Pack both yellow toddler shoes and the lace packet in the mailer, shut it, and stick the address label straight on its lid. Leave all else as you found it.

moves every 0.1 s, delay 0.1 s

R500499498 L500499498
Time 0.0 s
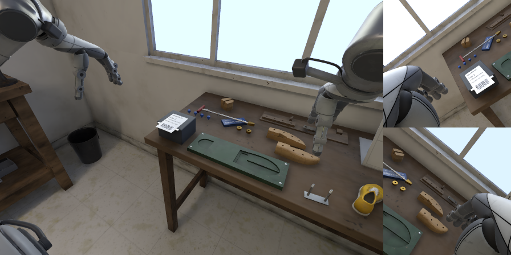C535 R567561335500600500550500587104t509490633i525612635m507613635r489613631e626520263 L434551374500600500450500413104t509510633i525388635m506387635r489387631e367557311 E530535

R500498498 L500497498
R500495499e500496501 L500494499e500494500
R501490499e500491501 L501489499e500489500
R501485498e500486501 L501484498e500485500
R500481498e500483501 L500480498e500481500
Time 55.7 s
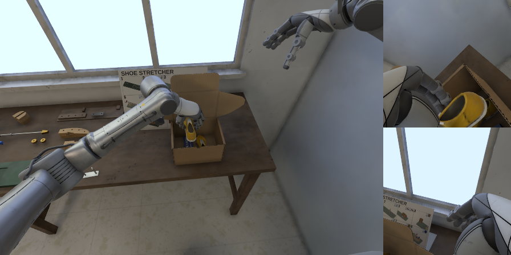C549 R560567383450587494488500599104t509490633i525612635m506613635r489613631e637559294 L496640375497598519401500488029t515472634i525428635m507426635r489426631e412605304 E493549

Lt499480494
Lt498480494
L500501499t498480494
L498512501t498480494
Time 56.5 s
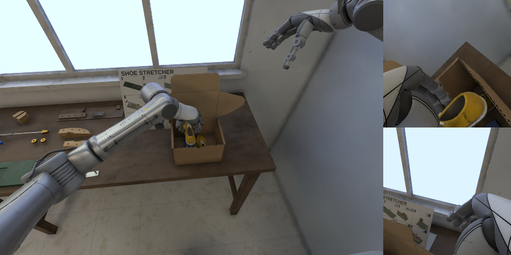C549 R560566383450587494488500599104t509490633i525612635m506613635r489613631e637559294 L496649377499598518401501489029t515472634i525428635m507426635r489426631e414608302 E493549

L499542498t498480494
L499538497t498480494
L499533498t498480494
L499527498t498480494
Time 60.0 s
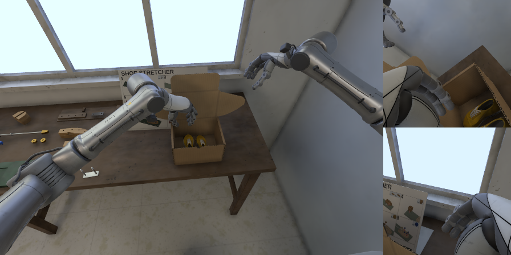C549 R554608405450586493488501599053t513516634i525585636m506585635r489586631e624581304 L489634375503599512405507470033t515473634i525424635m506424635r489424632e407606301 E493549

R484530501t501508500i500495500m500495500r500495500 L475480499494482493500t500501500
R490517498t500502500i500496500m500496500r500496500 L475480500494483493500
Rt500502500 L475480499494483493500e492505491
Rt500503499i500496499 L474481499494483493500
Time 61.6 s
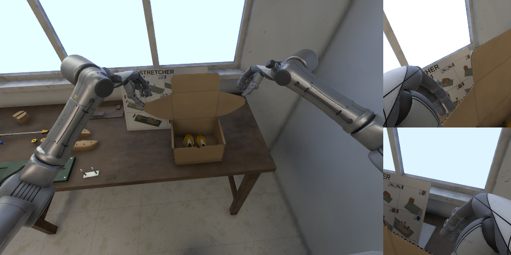C549 R550619406450587494488500599034t515526634i525576635m506576635r489576631e619589305 L455611385539592500477510403034t514474634i525424635m506424635r489424632e397612290 E493549

L485497515495483494500
L488503515495483493500
L494510514496484494500
L503518509498490496500
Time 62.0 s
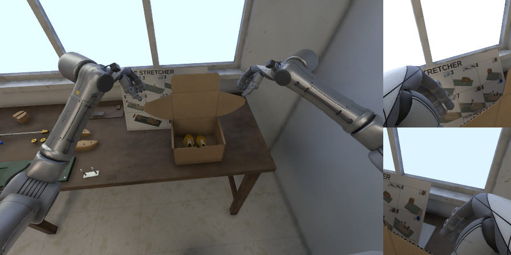C549 R550619406450587494488500599034t515526634i525576635m506576635r489576631e619589305 L450611392548588504505501400034t514474634i525424635m506424635r489424632e401612292 E493549

L510523504499496499500
L509517500
L504506499
hold
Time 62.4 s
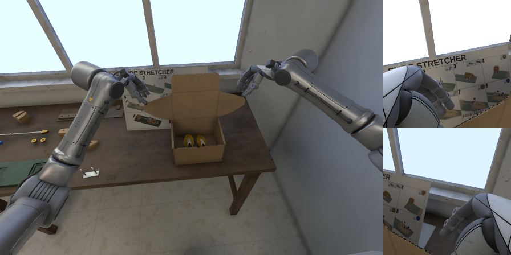C549 R550619406450587494488500599034t515526634i525576635m506576635r489576631e619589305 L453618395550587505511499401034t514474634i525424635m506424635r489424632e405616291 E493549

hold
hold
R494507498t500502500i500498500m500499500r500498500 L504508499t500498500i500501500m500502500r500502500
R489516497t501505500i500495500m500495500r500495500 L509517500t501494500i500504500m500505500r500505500
R487521497t501505500r500495500 L512521500r500506500
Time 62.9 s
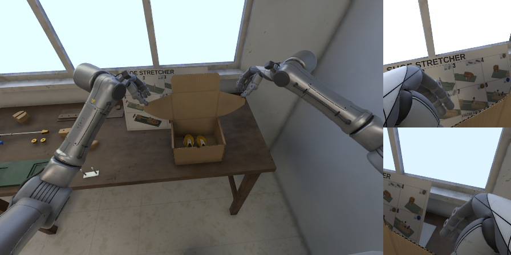C549 R549621406450587494488500599032t515527634i525575635m506575635r489575631e618589305 L454621395549587505511500401032t515473634i525425635m506425635r489425632e406616291 E493549

R489518498t501505500i500495500m500495500r500495500 L511518500t501495500i500504500m500505500r500506500
R492511498t501504500i500495500m500495500r500495500 L507511499t501496500i500504500m500505500r500506500
Rt501504500i500495500m500495500r500495500 Lt501496500i500504500m500505500r500506500
R499499498t501504500i500495500m500495500r500495500 Lt501496500i500504500m500505500r500506500
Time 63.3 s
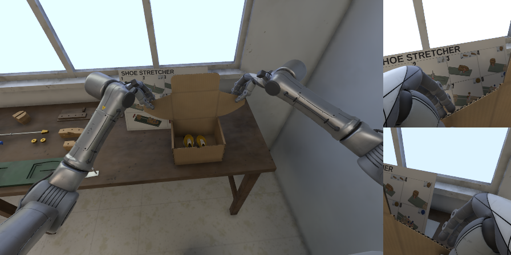C549 R545627406450587494488500599019t516533634i525568635m506568635r489568631e615594305 L458627395549587505511500401019t516467634i525430635m506432635r489433632e409619289 E493549

Rt501504500i500495500m500495500r500495500 Lt501496500i500504500m500505500r500506500
Rt501504500i500495500m500495500r500495500 Lt501496500i500504500m500505500r500506500
Rt501504500i500495500m500495500r500495500 Lt501496500i500504500m500505500r500506500
Rt501504500i500495500m500495500r500495500 Lt501496500i500505500m500505500r500505500
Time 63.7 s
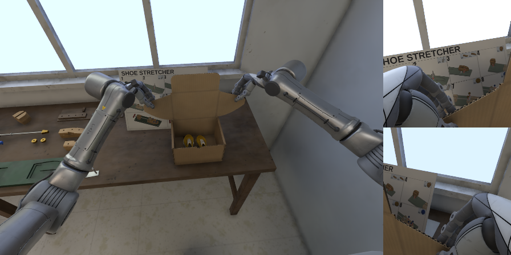C549 R545627406450587494488500599008t516538634i525562636m506562635r489562631e615594305 L458627395549587505511500401009t517462634i525435635m506438635r489440632e409619289 E493549

Rt501504500i500494500m500495500r500495500 Lt501496500i500505500m500505500
Rt500499500m500495500r500496500 Lt501496500i500505500m500505500r500501499
R499499498500501500500t500504498i499498498m500500499r500495500 L499500498500498500500t500501500i500505500
R499499493498507500500t501510496i499497497m500500498 L501500493498492499500t500498499m500501499r500501499
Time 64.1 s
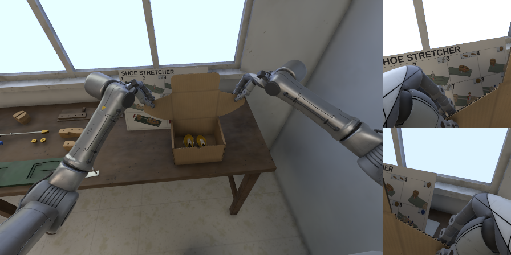C549 R545627406450587494488500599001t517539635i525556636m506557636r489557632e615594305 L458627395549587505511500401001t517459635i525441636m506443636r489443632e409619289 E493549

R499499487496514500500t502516494i499496497m500499498r500497499 L502500487496486499500t501492498i500502499m500502499
R499498483496518500500t501514495r500496498 L504499484496482499500t502486496i499503498m500503498
R498498483496519500500t501513496r500495498 L505499483496481499500t502484495i499506497m500505498r500502499
R497499483495519501500t501512496 L506499484495481498500t501485495
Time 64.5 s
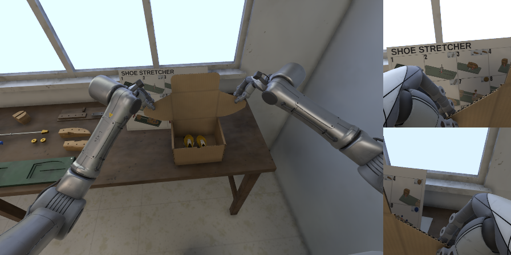C549 R545627401450586500508505600000t517541633i525556634m506557634r489556632e616598301 L458627391549586512531495405000t517458635i525442635m507443636r489443632e414623286 E493549

R495499484495520502500t501512496r500495498 L507500485495481497500t501485495m499506497e515507497
R493500484495520502500t501512496 L509501486495481497500t501485495e509503499
R491500484495519502500t501512496 L510501486496480497500t501485495e505500501
R491500485495519502500t501512496 L511501487496480497500t501485495e502498504
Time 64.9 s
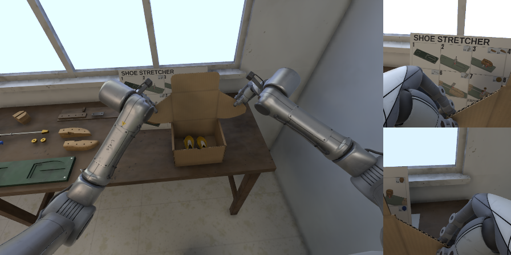C549 R544627396449586508535512593000t517541634i525556634m506557634r489556632e613604298 L461627386548586519555488417000t517458635i525443635m506443635r489443631e419626285 E493549

R490500485495520503500t501512496 L511501487496481496500t501485495e501496506
R489501486495520504500t501513496 L512501488496481496500t501485495e505497507
R488501486496520504500t501513496i499496499 L513502489497480496500t501485495e506496508
R487501486497519504500t500513496 L515502490498480495500t501485494e505495509
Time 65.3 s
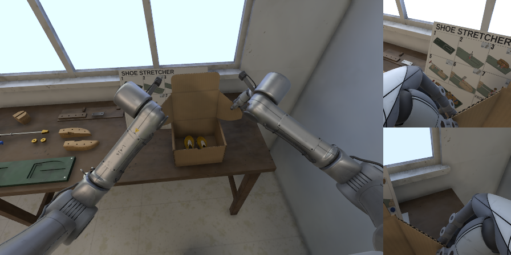C549 R541627391448584516555518581000t517541634i525556634m506557634r489555632e607611298 L465627382546584527573482434000t517458635i525443635m506443635r489443631e420626286 E493549

R487501487498519504500t500513496 L515502490498481495500t501484494e505494509
R486502487498520504500t500513495m500498499 L515502490499481495500t501484494m500505498e514498506
R485503487499520505500t500513495 L515503491500481495500t501484494i499505498e524503501
R485504487501519506500t500513495 L516504491502481494500t501484494e529507496
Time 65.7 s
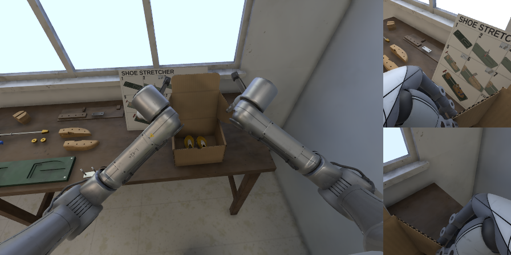C549 R536627386450581530576525560000t517541634i524556635m506557634r489555632e598617297 L471627378542582540588475459000t517459635i525444635m506443635r489444631e423624288 E493549

R485505487503518506500t500513495e476517494 L516506491504481494500t501484494e528508493
R486507486505517507500t500513495e479518489 L516508489508482495500t501484494i499504498
R487510485509515507500t500514495e483520481 L514511488511485496500t501483494
R491515483513511506500t500514496e493521470 L511515486514489497500t501483494
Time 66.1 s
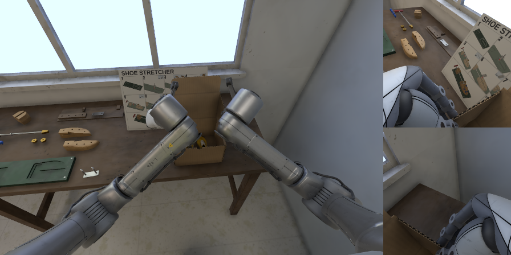C549 R531629381452575546586530541000t517540634i524556635m507557634r489555632e589624294 L477629375535575556594471480000t517459635i525444634m506443635r489444631e434628285 E493549

R494518483517506505500t500514496i500497499e503519462 L508518484517494498500t502483494i499504499
R497520483519503504500t500514495e510517457 L505520484520497500500t502483494
R499522484520501504500t500514495e513514456 L503522485520499501500t502483494
R500522487519500503500t500514495e511512457 L501523487519501501500t502483494
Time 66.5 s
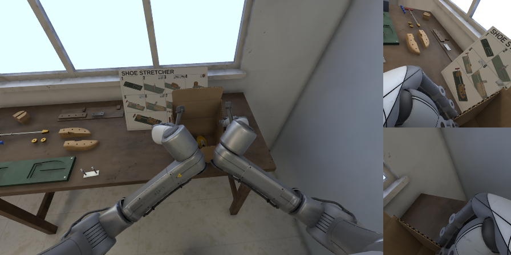C549 R530636376453558567588525540001t517540634i525556635m507557634r489555632e589632280 L479635370530558576595475482000t517459635i525443635m506443635r489444631e433635274 E493549

R500520489517499503500t500514495e503512459 L501521489517501501500t501483494
R498513493511499502500t500514495e499508473 L501513493511501500500t501483494
R498506496t500514495r500496498e498504488 Lt501483494
Rt500514495 L500501500501501499500t501483494
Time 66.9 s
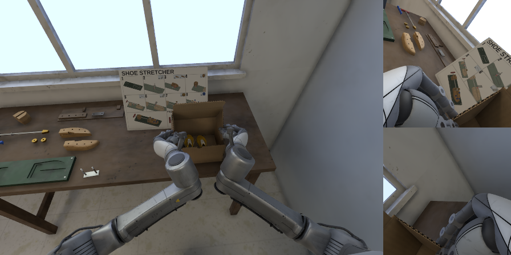C549 R530641373451543576587519545001t517540634i525557635m507557634r489555632e592637266 L480641367529543585595481477000t517459635i525443635m506443635r489444631e427638265 E493549

Rt500514495 L500501500t501483494
Rt500514495 Lt501483494
Rt500514495 Lt501483494
Rt500509497i499498499m500499499r500498499 Lt501483494
Rt500501500i500499500m500499500r500499500 Lt501483494
Rt500499500i500501500m500501500r500501500 Lt501483494
Lt501483494
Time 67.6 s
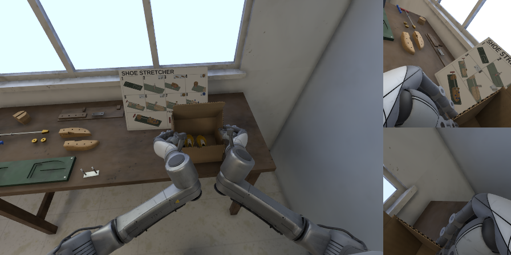C549 R530642373451543576587520545002t517539635i525557635m507557634r488555632e591637264 L480642367529543585595481477000t517459635i525443635m506443636r489444631e427638265 E493549

Rt500500499i500501500m500502500r500501500 Lt501483494
Rt500499500i500502500m500502500r500502500 Lt501483494
Rt499496500i500505500m500504500r500505500 Lt501483494
Rt499493500i500512500m500509501r500509500 Lt501483494
Rt499491500i501516500m500512501r501514499 Lt501483494
Rt498490500i500513500m500513501r501515499 Lt501483494
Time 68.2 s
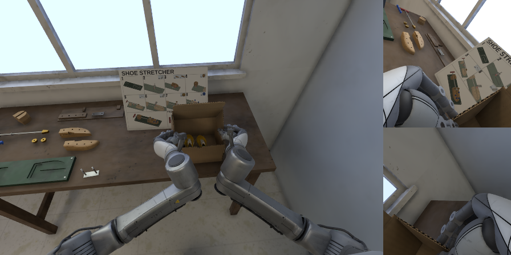C549 R530642373451543576587520545013t516534634i525563635m507563634r488561632e591637264 L480642367529543585595481477000t517459635i525443635m506443635r489444631e427638265 E493549

Rt498489500i500510501m500512501r500515500 Lt501483494i499504499
Rt498489500i499509501m500511501r500513500 Lt501483494
Rt499491500i500508500m500510500r500510500 Lt501483494
Rt499495500 Lt501483494i499504498
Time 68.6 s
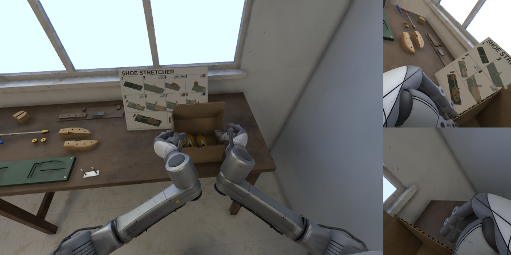C549 R530642373451543576587520545042t514521634i525580636m507579635r489580631e591637264 L480642367529543585595481477000t517459635i525443635m506443636r489444631e427638265 E493549

Ri500503500 Lt501483494
Lt501482494
Lt501482494
Lt501483494
R501497496499500500500 Lt501483494
R504492488496500499500 Lt501483494
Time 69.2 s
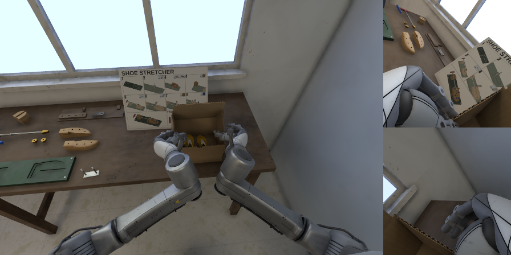C549 R530642373451543576587520545053t513516634i525585636m507585635r489586631e591637264 L480642367529543585595481477000t517459635i524443635m506443636r489444631e427638265 E493549

R510486482492500499500 Lt501482494i500503499
R520480483487500498500e514492506 Lt501482494
R526475489486498496500e521487515 Lt501482494
R526472497492494492500e528481518 Lt501483494
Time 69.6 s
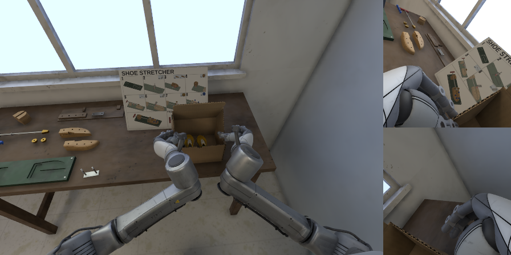C549 R534638367452551571587523543053t513516634i525585636m507585635r489586631e595636264 L480642367529543585595481477000t517459635i525443635m506442636r489443631e427638265 E493549

R521472503500490488500 Lt501483494
R515474506506488487500 Lt501483494
R510476506509487487500 Lt501483494
R508478506510487488500 Lt501483494
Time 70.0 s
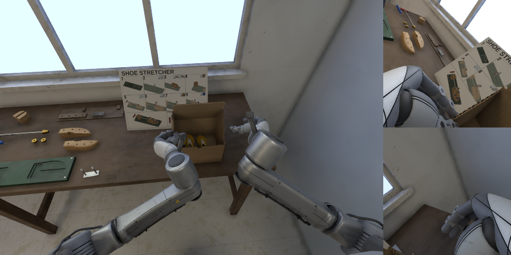C549 R543627367452560564584512552053t513516634i525585636m507585635r489586631e606628269 L480642367529543585595481477000t517459635i525443635m506443636r489443631e427638265 E493549

R508478507510488488500e529476504 Lt501483494
R508478507510488488500 Lt501483494
R506478506511488488500 Lt501482494
R503478505511488488500 Lt501482494
